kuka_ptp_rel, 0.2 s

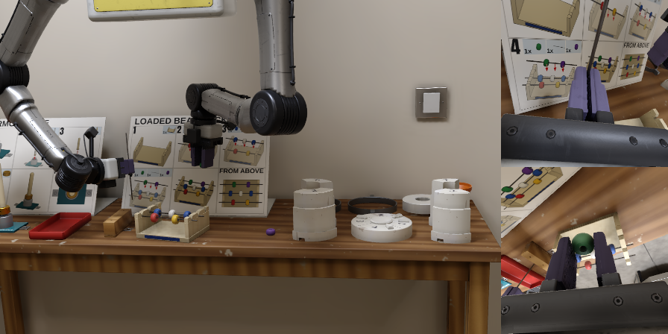R joints -14 6 -44 112 -2 -96 70, 205 -15 1026, -2 7 -100, -44 -89 -6, 23. L joints 18 44 -118 95 -95 -79 -39, 180 184 1020, 86 -51 -9, -49 -86 16, 2. Torso joints 697. Base. Camera -1476 -435 1379, 96 17 -21, 16 -99 -4

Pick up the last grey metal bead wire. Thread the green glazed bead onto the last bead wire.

R: PTP_REL {A1 -3.19, A2 2.79, A3 9.50, A4 6.74, A5 15.68, A6 2.34, A7 -2.36}
R: GRIP(17.8)
L: PTP_REL {A1 -2.39, A2 -0.91, A3 4.95, A4 7.80, A5 13.94, A6 -0.40, A7 -0.13}
L: GRIP(0.0)
